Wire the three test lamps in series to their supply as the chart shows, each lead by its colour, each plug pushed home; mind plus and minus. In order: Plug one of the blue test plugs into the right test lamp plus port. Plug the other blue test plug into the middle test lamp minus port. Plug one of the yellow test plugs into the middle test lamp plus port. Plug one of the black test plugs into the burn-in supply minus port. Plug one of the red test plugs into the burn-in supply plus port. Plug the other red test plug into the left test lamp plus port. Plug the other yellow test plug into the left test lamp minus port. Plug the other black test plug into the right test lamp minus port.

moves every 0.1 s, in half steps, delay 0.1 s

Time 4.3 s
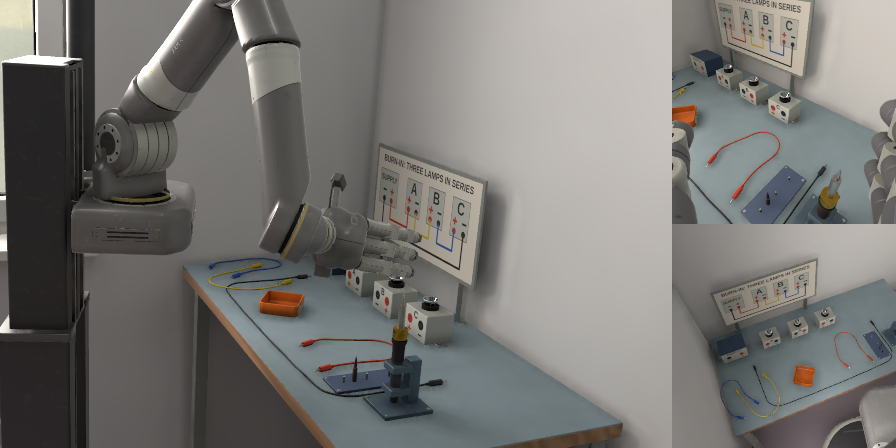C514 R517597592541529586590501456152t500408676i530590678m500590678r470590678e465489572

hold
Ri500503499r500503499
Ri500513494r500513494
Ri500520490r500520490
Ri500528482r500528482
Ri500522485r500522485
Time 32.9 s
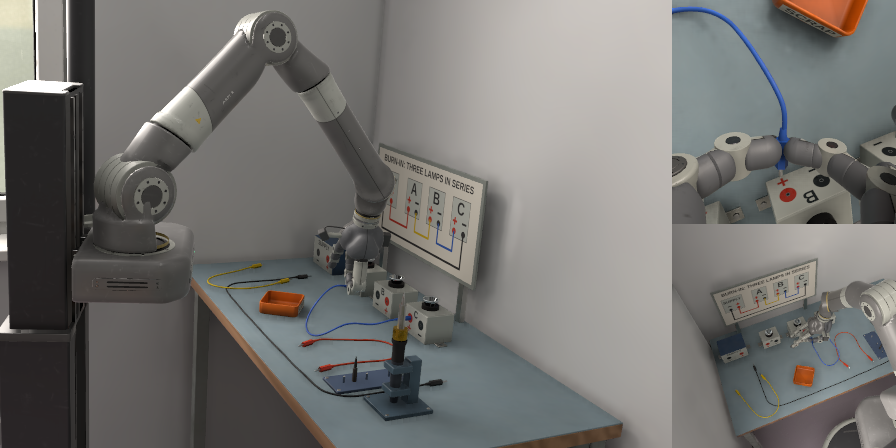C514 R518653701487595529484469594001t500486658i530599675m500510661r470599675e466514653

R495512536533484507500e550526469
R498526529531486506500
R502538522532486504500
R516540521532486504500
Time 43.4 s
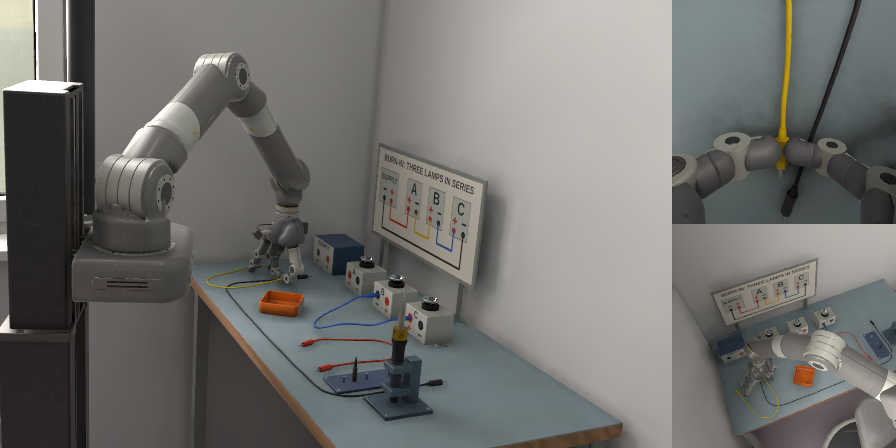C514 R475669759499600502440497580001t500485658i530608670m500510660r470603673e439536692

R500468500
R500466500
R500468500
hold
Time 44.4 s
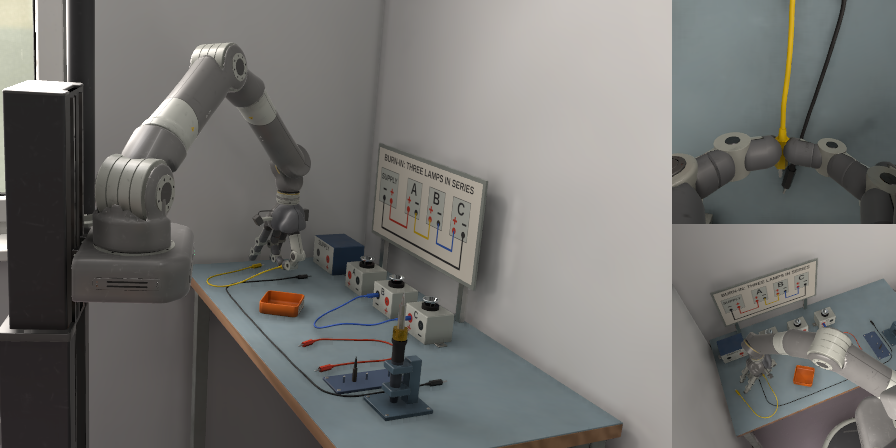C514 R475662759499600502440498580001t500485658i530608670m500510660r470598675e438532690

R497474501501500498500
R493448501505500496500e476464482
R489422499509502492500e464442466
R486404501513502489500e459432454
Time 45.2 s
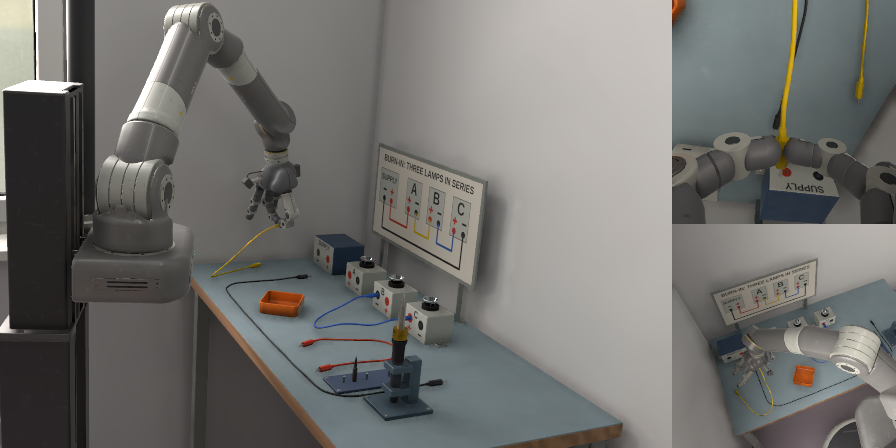C514 R471631760510598516441493581001t500486658i530608670m500510660r470598676e427512676

R485396503513502489500
R485398503513502489500
R486398501512502491500
R486396501514502492500
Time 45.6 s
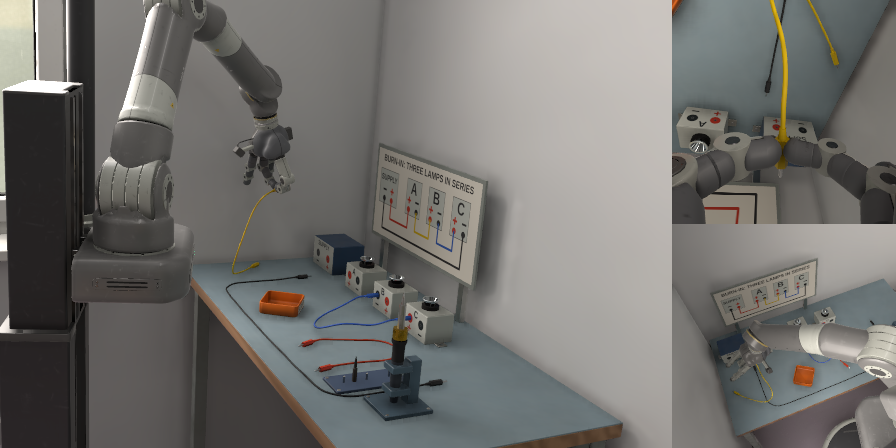C514 R467605761519594527442489581001t500486658i530608670m500510660r470598676e418499659

R488398500514502492500e477470443
R492398498511502493500e480476447
R497396498511502493500
R503396495513502494500
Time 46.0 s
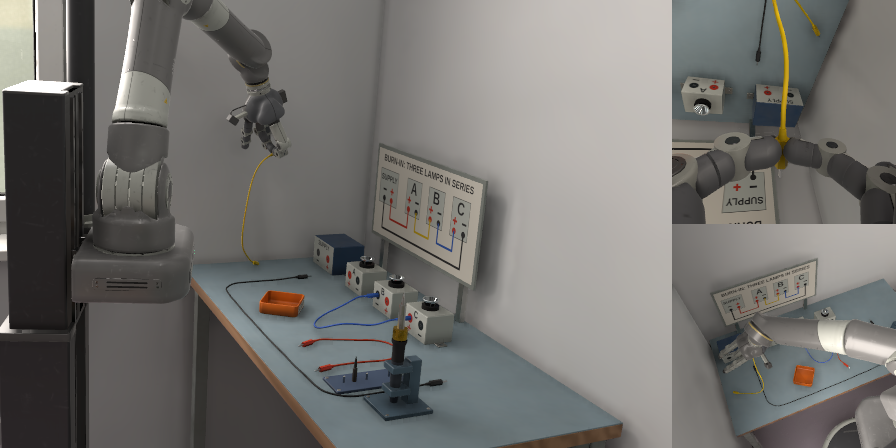C514 R465581761525590536442484580001t500486658i530608670m500510660r470598676e415493646

R509398492512502495500
R519398488512502495500
R530404483511502497500
R544412475510500499500
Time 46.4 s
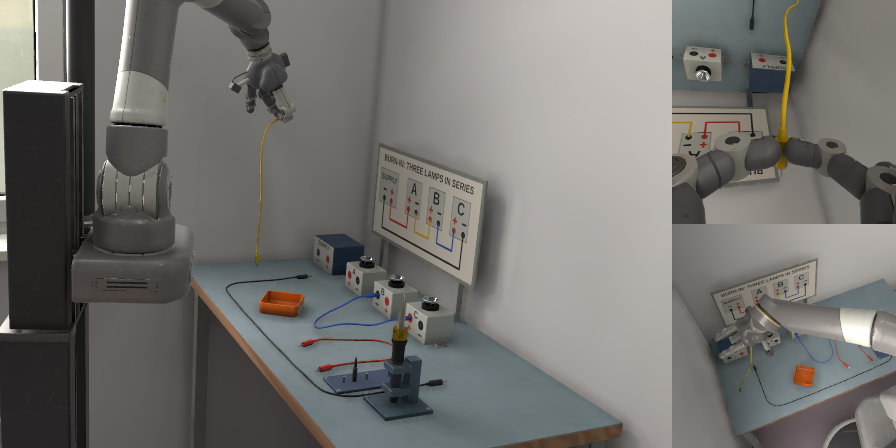C514 R468561759528585544443479579001t500486658i530608670m500510660r470598676e415490637

R563430467510500499500
R577446461510502499500
R584460453509502500500
R585470447508500502500
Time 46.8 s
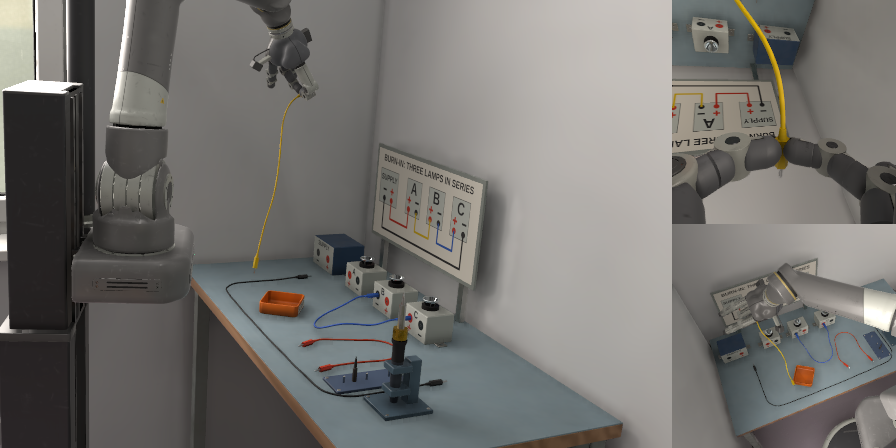C514 R483546751529582550443473578001t500486658i530608670m500510660r470598676e418489629

R583488439507500504500
R579504434507502504500t500517489m500471478r500501499
R571526432507500504500
R559548432504500505500
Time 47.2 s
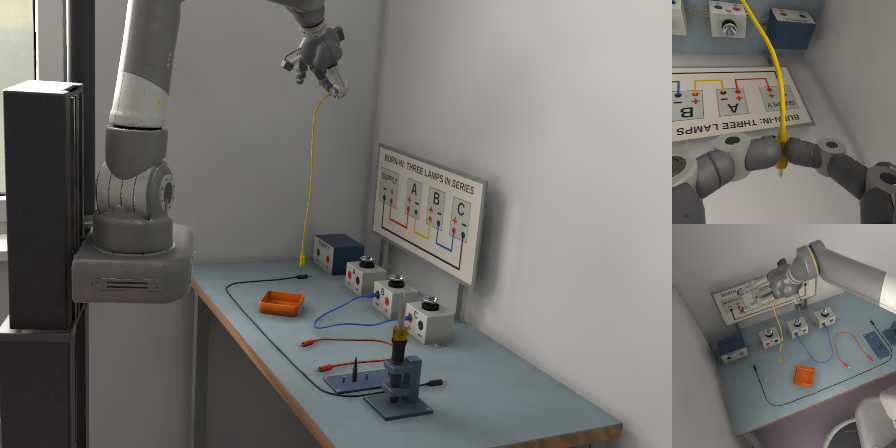C514 R501545737527579554444467576001t500486658i530608670m500510660r470598675e420488623

R544568440503500506500r500498500
R531582449502500508500
R521592455501500510500r500497501
R515596462501500510500
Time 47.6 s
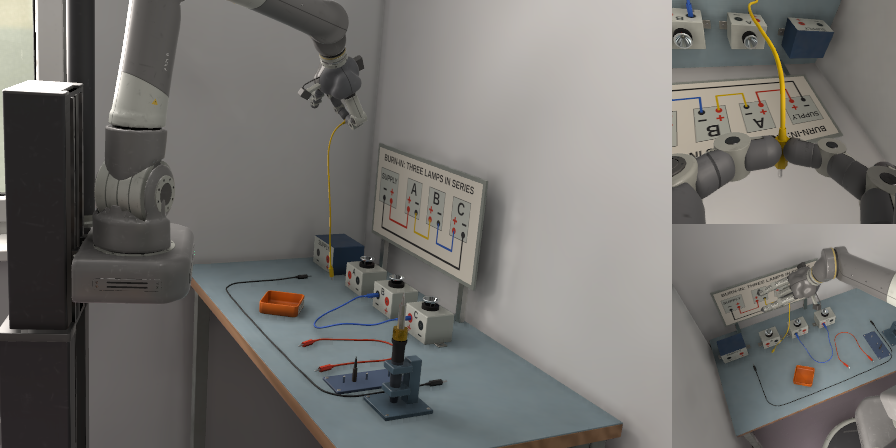C514 R510561724523579557446462575001t500485658i530608670m500510661r470596675e421488621

R509598468501500510500
R505600471500498512500e516506537
R504600472499498513500e522510547
R503600474498498512500e528514548
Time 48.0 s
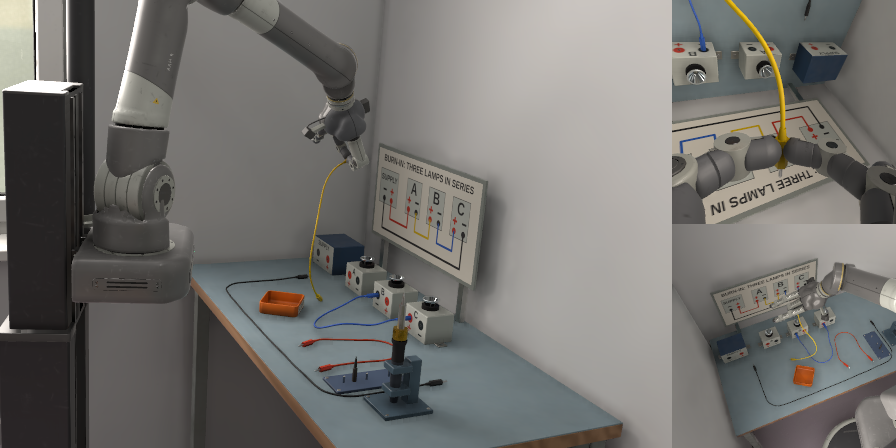C514 R512586717514581557449456574001t500485658i530608670m500510661r470596676e426489629

R506602473498498512500e535518552
R505600475499498513500
R507602476497498514500
R511602476496498516500
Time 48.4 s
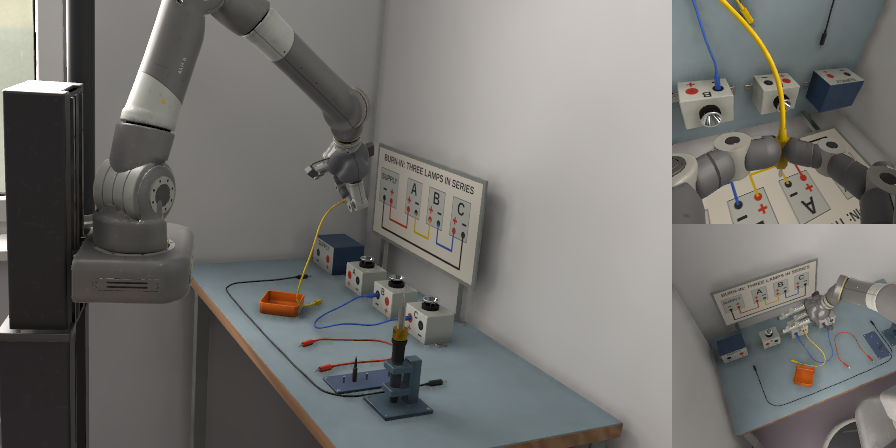C514 R513606712506582557452453574001t500485658i530608670m500510661r470596676e433493638

R513600477496498516500
R515600478496498516500e567548556
R516600479496498516500e570556556
R518600480496498516500e574562549
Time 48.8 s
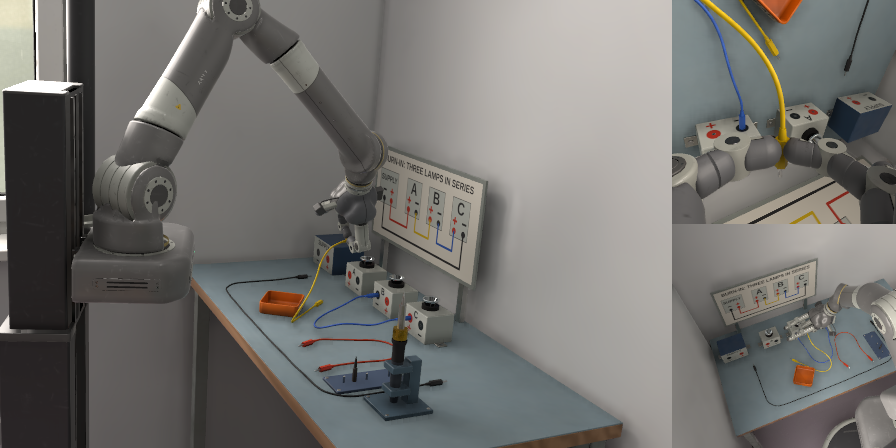C514 R515629707494584553457450575001t500485658i530608670m500510661r470596676e447502651

R522600482497498514500e576568541
R525600484495498513500e576576536
R534596489494498515500e576584532
R543588497495498513500e572588527
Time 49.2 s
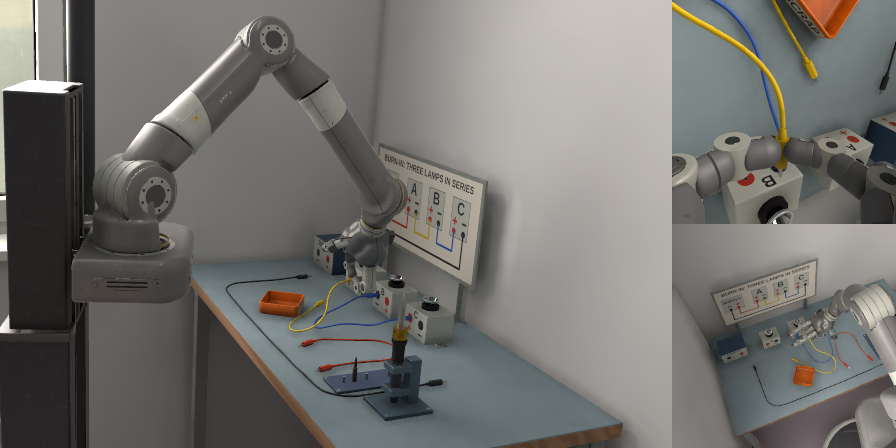C514 R522655703481585549462447576001t500485658i530608670m500510661r470596676e469523662

R546560508497498510500e554572519
R544530516e533550512
R528510511
hold
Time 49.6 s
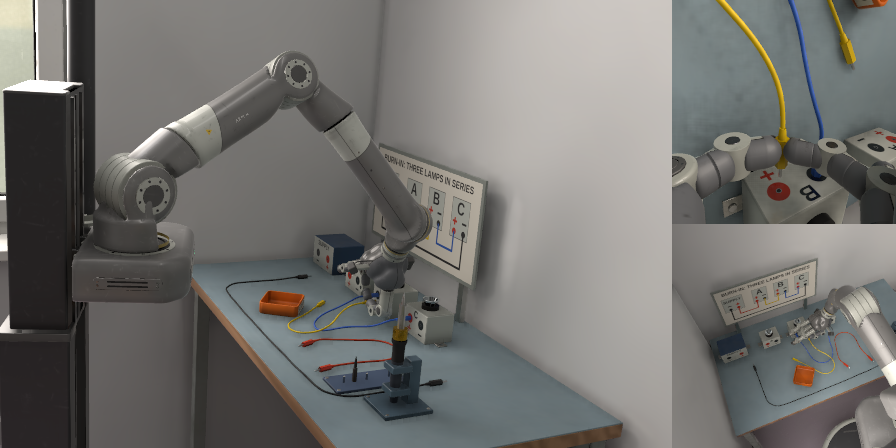C514 R530664705477585548464447577001t500485658i530608670m500510661r470596676e477534665

hold
hold
hold
hold
hold
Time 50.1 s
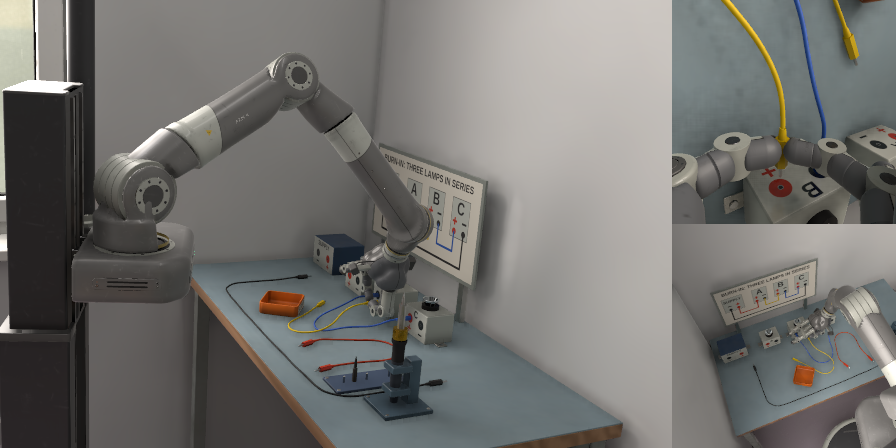C514 R530664705477585548464447577001t500485658i530608670m500510661r470596676e477535665

R505498503
R510498506
R510500506
R509500505
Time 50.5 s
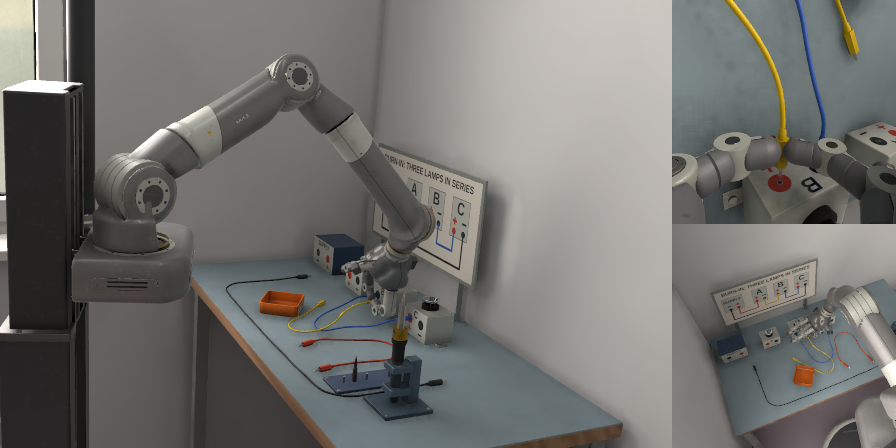C514 R532663706477585548464447577001t500485658i530608670m500510661r470596676e477535665

R508500502
R510500503
R510500506m500471477r500499501
R512500507
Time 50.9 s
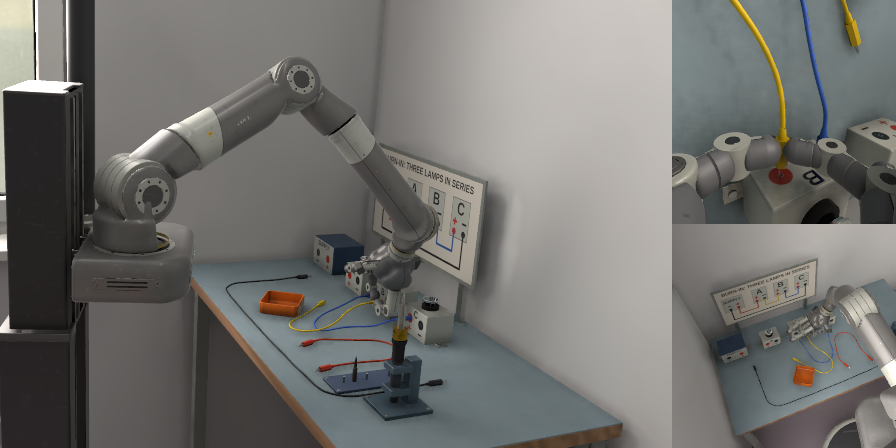C514 R534664707477585548464447577001t500485658i530608670m500510661r470596676e479537666

R515498506
R518496505
R518496505
R519494506
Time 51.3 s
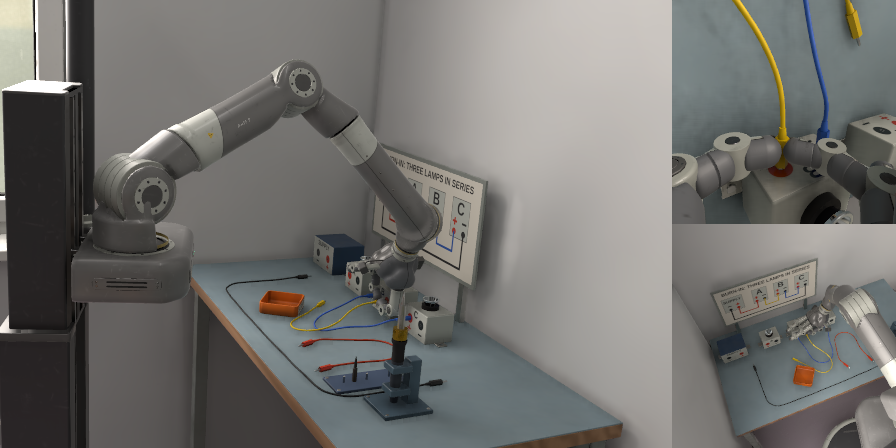C514 R536664708477585548464447577001t500485658i530608670m500510661r470595677e479538666

R518494505
hold
Rt500517488m500472479
hold
R511496501
R504496500
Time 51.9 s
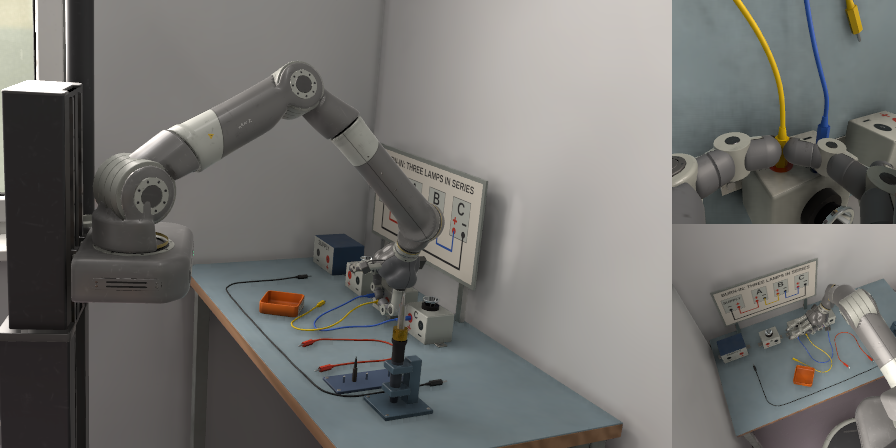C514 R536663708477585548464447577001t500485658i530608670m500510661r470595677e480539666

R501498498
R499498497
hold
hold
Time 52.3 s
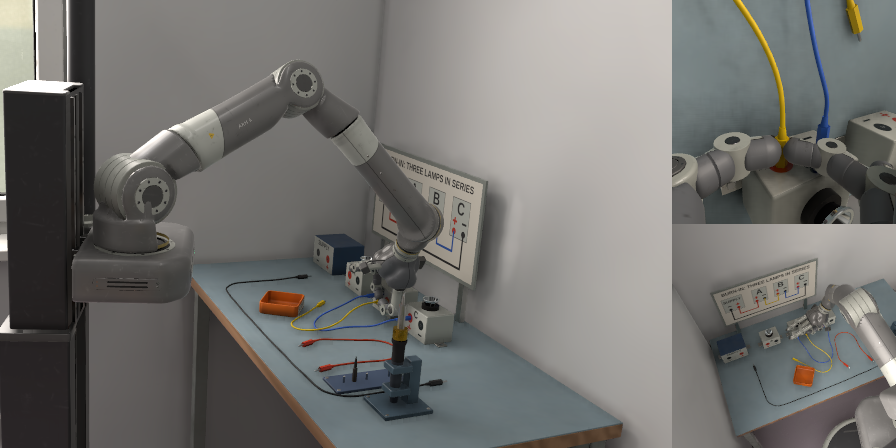C514 R536663708477585548464447577001t500485658i530608670m500510661r470595677e480538665

Rt500509494m500484490
R501498498t500500501m500499500
Rt500498500m500501500
Rt500497500m500503500
Rt500496499m500504499
Rt500492499i500505497m500510499r500509496
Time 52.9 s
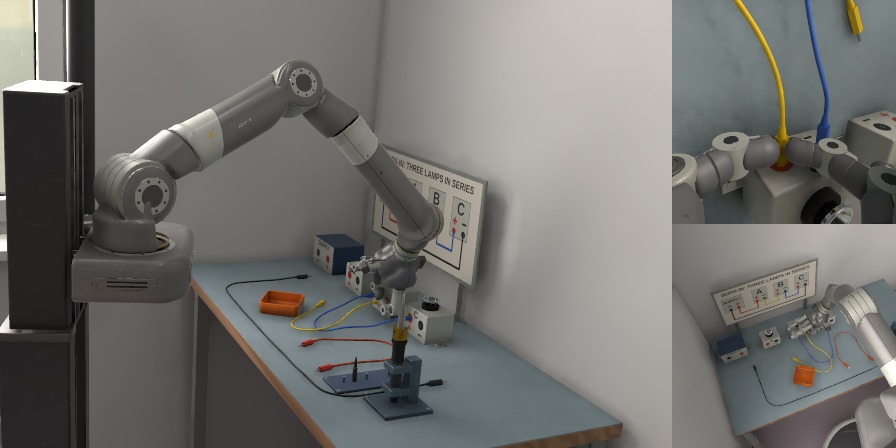C514 R536663708477585548464447577005t500483658i530608670m500512661r470595677e480538665

Rt500492500i500507495m500511500r500517491
Rt500494500m500508500r500521487
Rt500497500i500511491r500518488
Rt500499500i500509492r500514489
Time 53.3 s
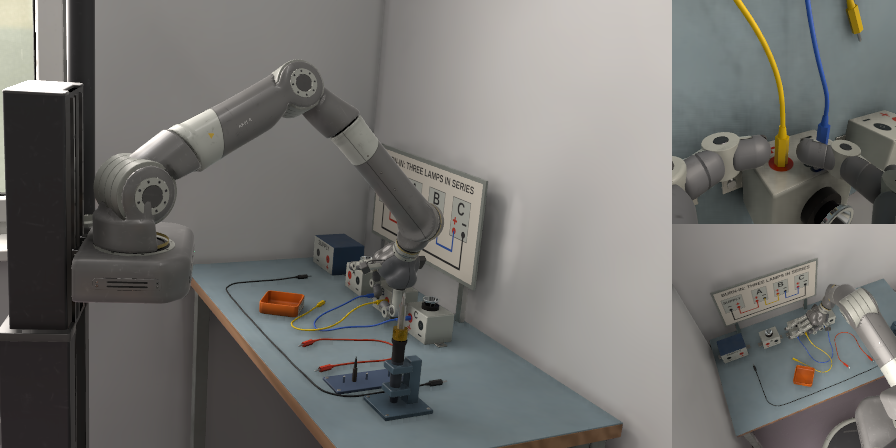C514 R536663708477585548464447577021t500476658i530613667m500521661r470609669e480538665

Ri500509492r500509492
Ri500509492r500506495
Ri500507494
Ri500506495
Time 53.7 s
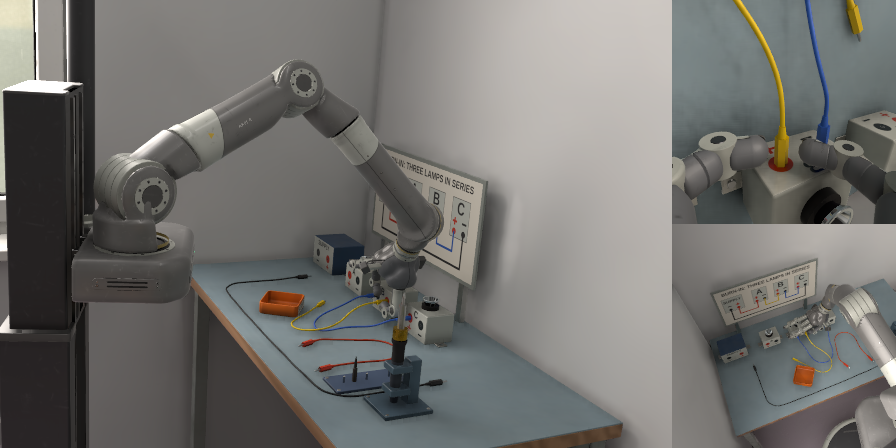C514 R536663708477585548464447577023t500475658i530619662m500522661r470623659e480538665

Ri500505496
hold
Ri500502498
hold
Ri500502498
hold
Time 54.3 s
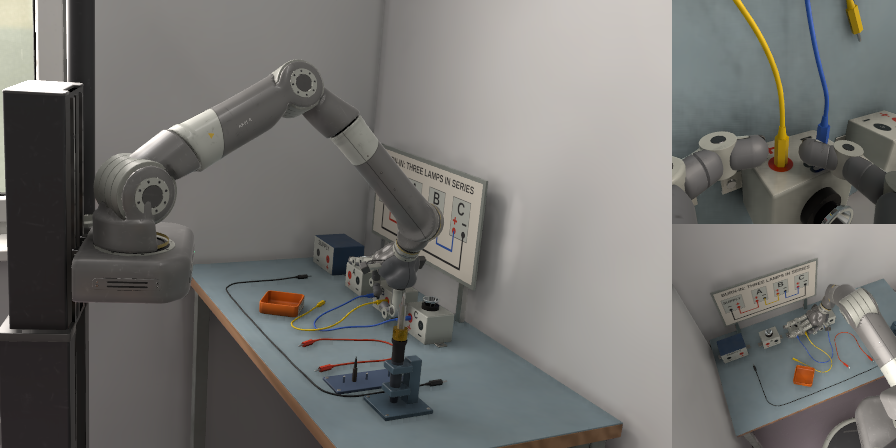C514 R536663708477585548464447577023t500475658i530623659m500522661r470624657e480538665

hold
R491476492
R479452488499500497500e470456497
R462434499501504487500e439426498
R446434518502508476500e412406496
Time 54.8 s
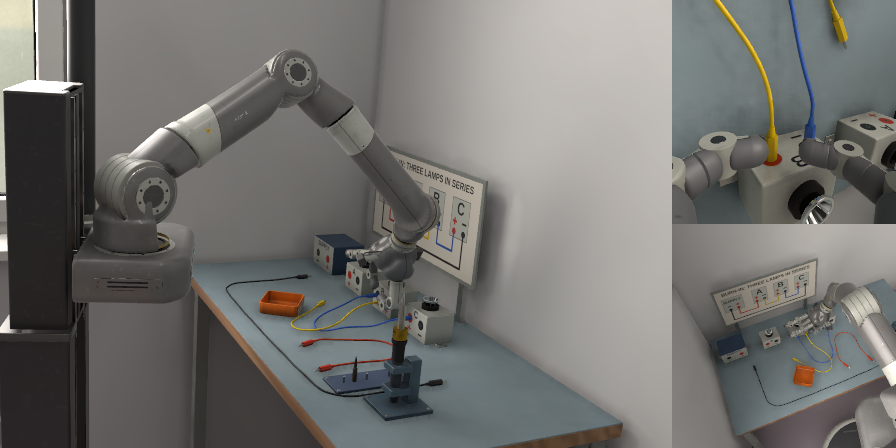C514 R532654707482585549463448577023t500475658i530623659m500522661r470624657e472528664

R437460547502508469500e404422507
R433492573498508467500e408450521
R436508588494510469500e412470530
R437510591491510472500e414484538
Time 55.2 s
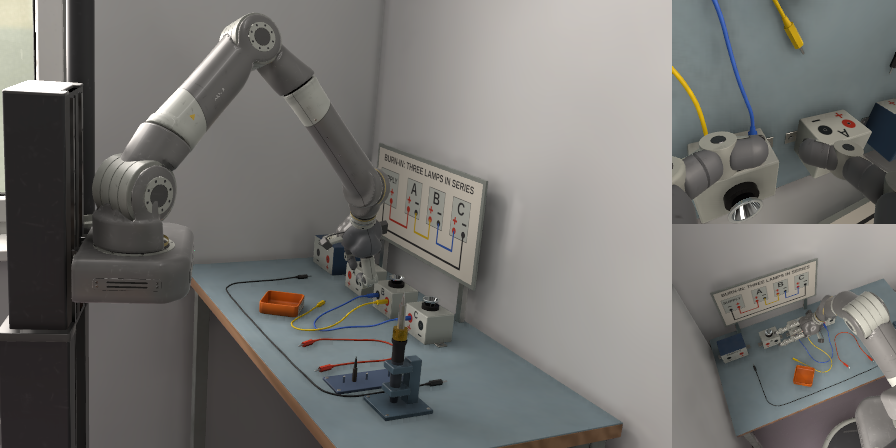C514 R518650722506587549457458580023t500475658i530623659m500522661r470624657e452515668

R435508590488508477500e415498548
R439506592484506484500e410514557
R446508587482504492500e411532564
R451508578482502499500e414548566
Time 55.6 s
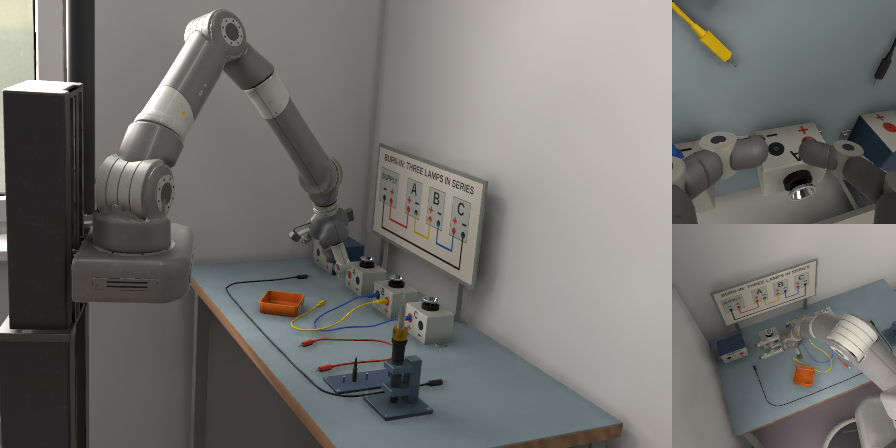C514 R505652741519591537457473586023t500475658i530623659m500522661r470624657e433518680

R455508576479502504500e419562569
R451512582473502510500e432582572
R446516587471502515500e455594567
R451520578471502518500e490594554
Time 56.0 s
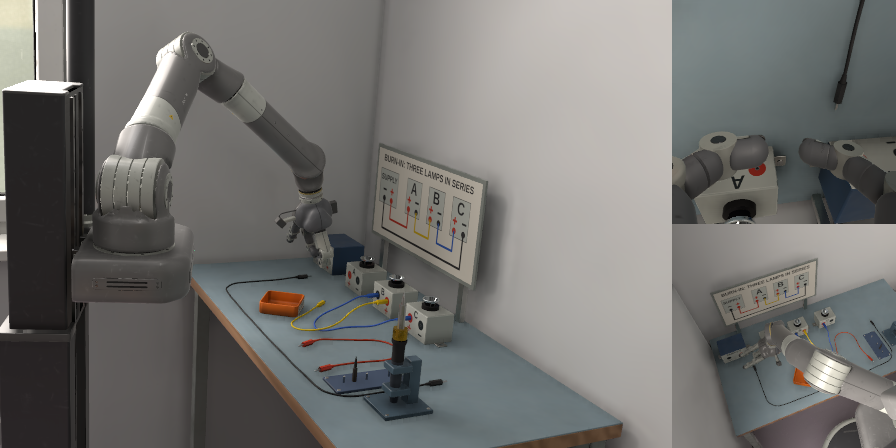C514 R495654756513597522459485590023t500475658i530623659m500522661r470624657e420530692

R460522567474500517500e519588543
R472528549479500516500e532578532
R481532533486500513500e532562521
R491520516e522532510
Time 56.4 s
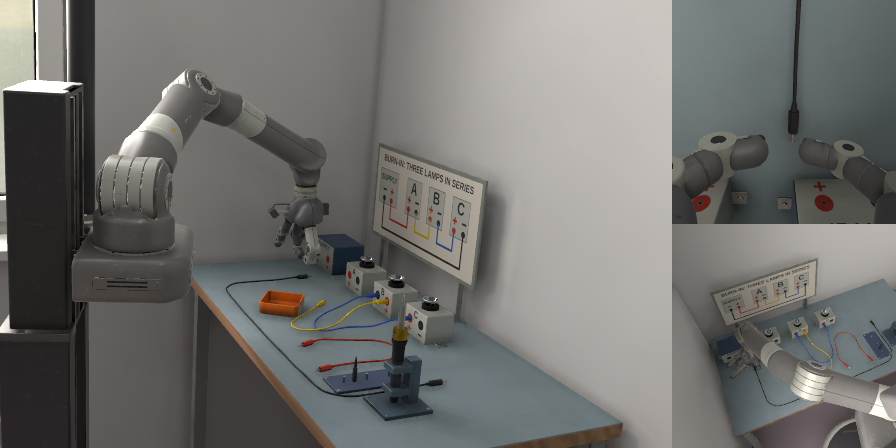C514 R487660769502600503460498592023t500475658i530623659m500522661r470624657e421550702

R498504503501500503500e508508502
hold
hold
R498518503502498501500
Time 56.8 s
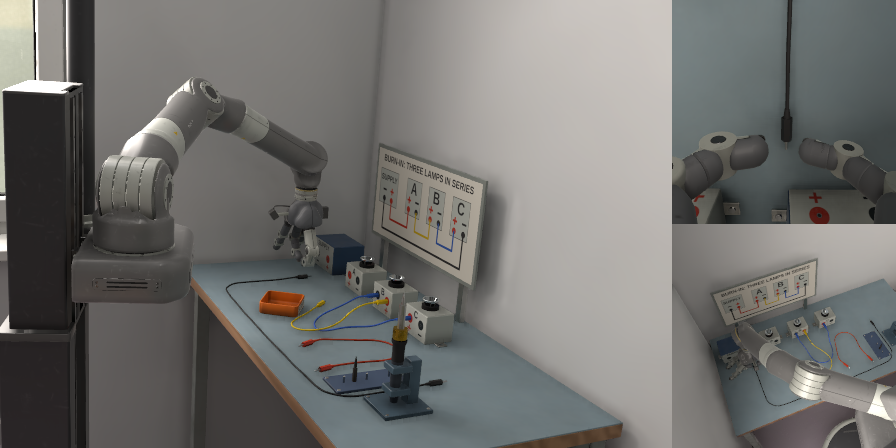C514 R486661770500600501460499592023t500475658i530623659m500522661r470624657e424554703

R494534506502494501500
R495540504500494500500
R499538502500496500500
R501528498
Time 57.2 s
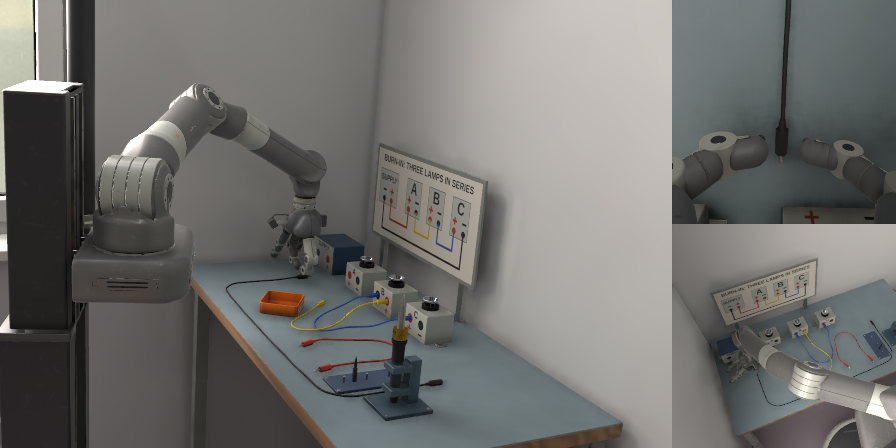C514 R486669771499600501457499590023t500475658i530623659m500522661r470624657e425557704

R501516498
hold
R500502500
hold
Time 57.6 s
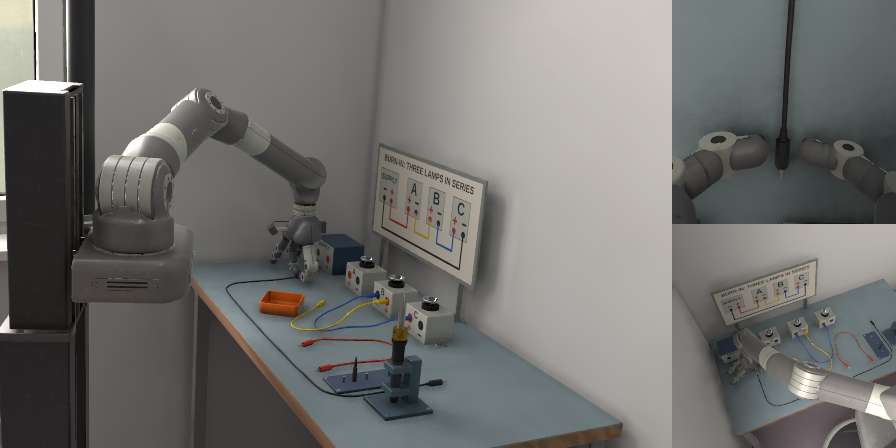C514 R486672771499600502457498590023t500475658i530623659m500522661r470624657e426560705

hold
Rt500504500i500502498m500495500
Rt500505500
Rm500494500
Rt500504500m500494499
Rt500503500m500494499
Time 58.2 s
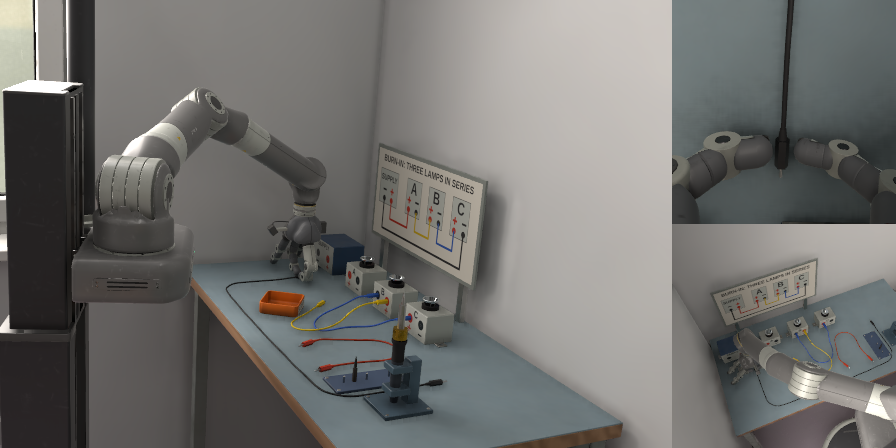C514 R486672771499600502457498590014t500480658i530622660m500517661r470624657e426560705

Rt500503500m500495500
Rt500504500m500495500
Rt500504500m500495500
Rt500505500m500495500
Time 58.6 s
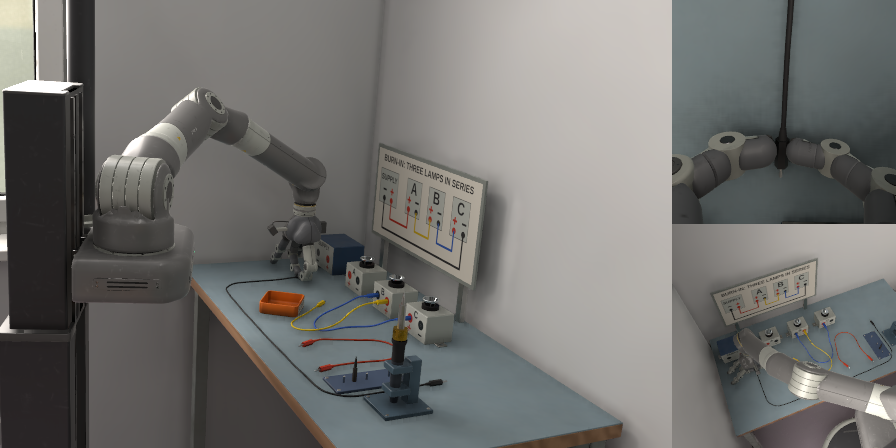C514 R486672771499600502457498590006t500482658i530622660m500512660r470624657e426560705

Rt500500499m500499500
Rt500502498i500502498m500495497r500499501
Rt500503498i500500499m500493496r500498502
Rt500504498r500497502
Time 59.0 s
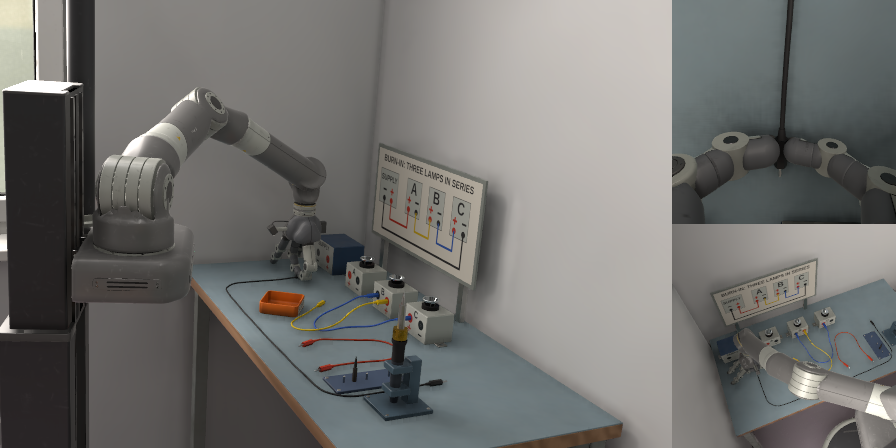C514 R486672771499600502457498590003t500484658i530622660m500510661r470624657e426560705

Ri500500499r500497503
Rt500505498i500502499m500493496
R500498500t500505497m500492495r500495504
R500490500t500506497i500502498m500491495r500496503
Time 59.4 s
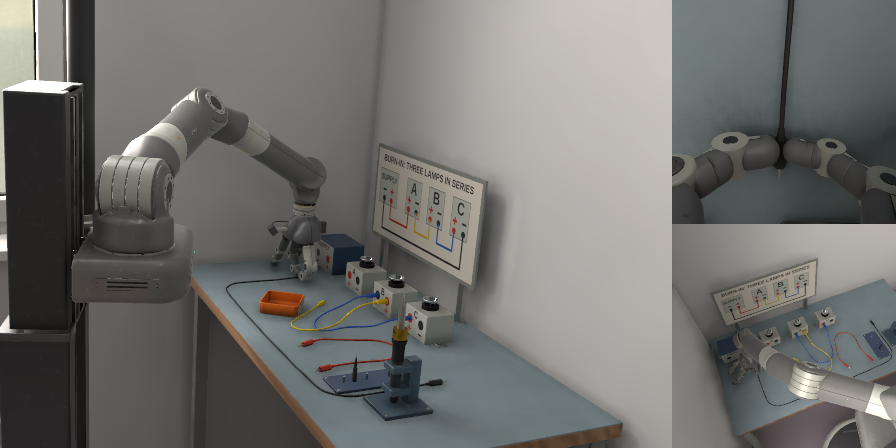C514 R486672771499600502457498590002t500484658i530617663m500509660r470621660e426560705

R500480500
R501472498t500507496i500497502m500489494r500497502
R501468498i500495504r500496503e492486498
R500466500i500494504m500488493r500495503
